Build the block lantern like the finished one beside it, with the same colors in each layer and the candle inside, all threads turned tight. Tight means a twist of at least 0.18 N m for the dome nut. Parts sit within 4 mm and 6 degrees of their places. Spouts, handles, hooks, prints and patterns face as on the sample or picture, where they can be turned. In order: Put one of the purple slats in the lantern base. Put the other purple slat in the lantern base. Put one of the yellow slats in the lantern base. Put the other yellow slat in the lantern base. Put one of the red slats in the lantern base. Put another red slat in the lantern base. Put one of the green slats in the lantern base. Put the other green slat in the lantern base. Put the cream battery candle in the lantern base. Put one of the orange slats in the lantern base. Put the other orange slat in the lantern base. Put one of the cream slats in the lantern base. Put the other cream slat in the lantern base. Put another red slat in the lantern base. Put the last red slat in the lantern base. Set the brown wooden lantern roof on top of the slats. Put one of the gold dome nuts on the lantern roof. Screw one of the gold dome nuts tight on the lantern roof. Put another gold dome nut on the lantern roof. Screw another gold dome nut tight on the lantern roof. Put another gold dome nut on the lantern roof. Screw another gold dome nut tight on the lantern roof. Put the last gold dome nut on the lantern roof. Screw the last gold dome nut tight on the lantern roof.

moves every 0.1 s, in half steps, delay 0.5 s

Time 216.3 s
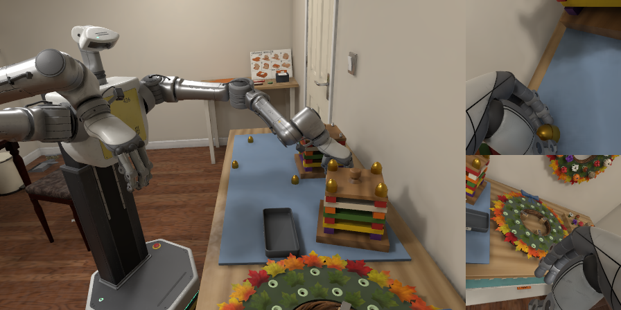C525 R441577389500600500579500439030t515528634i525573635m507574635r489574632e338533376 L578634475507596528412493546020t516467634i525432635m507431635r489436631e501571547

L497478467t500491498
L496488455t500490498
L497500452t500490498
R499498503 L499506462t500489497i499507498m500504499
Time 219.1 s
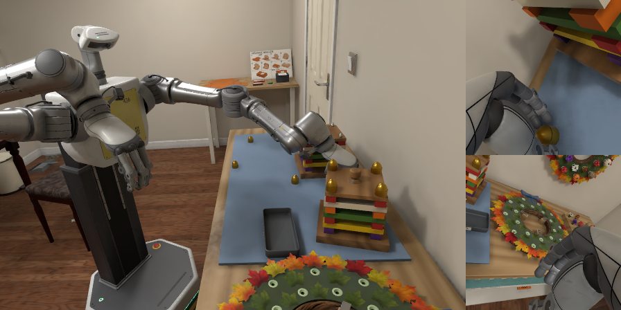C525 R441577389500600500579500439030t515528634i525573635m507574635r489574632e338533376 L578634462507596528411493546034t514474634i525425635m506425635r488428631e495574529

Li501504500
hold
hold
L495490504
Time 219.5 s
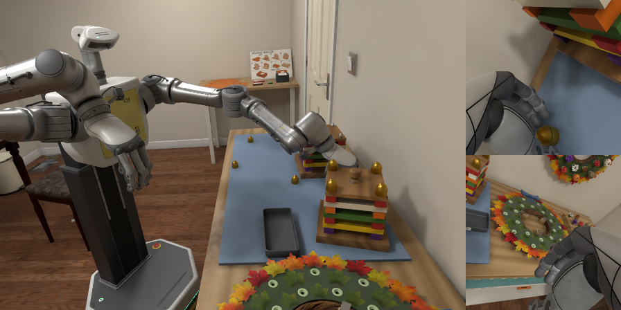C525 R441577389500600500579500439030t515528634i525573635m507574635r489574632e338533376 L578634462507596528411493546037t514475634i524421636m506424635r488423631e495574529

L495478504i500501499
L498470505
L498472505498502501500i500499500
L498474507488502502500e511484519
L499476509481500505500i500499500e514486538
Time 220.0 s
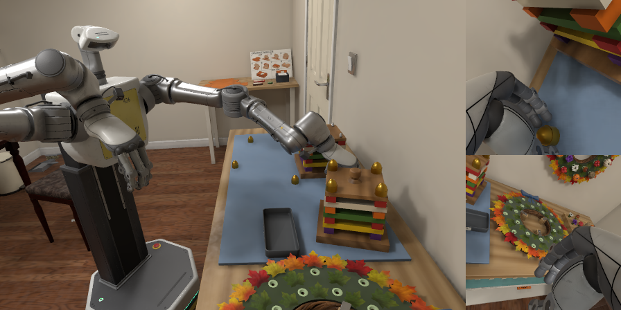C525 R441577389500600500579500439030t515528634i525573635m507574635r489574632e338533376 L578634462507596528411493546035t514475634i525425636m506424635r488423631e495574529

L499482509475500507500e515496541
L498488507475500507500e514500538
L498486507475500507500e513502536
L498486507475500507500
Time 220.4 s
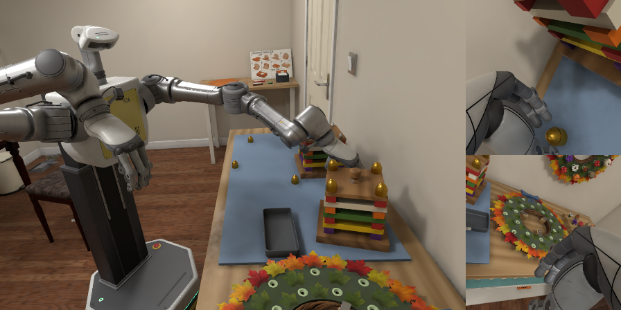C525 R441577389500600500579500439030t515528634i525573635m507574635r489574632e338532376 L578628462506597524412494547035t514475634i525425635m506424635r488423631e497570533

L498490507484500504500
L498496505
hold
hold
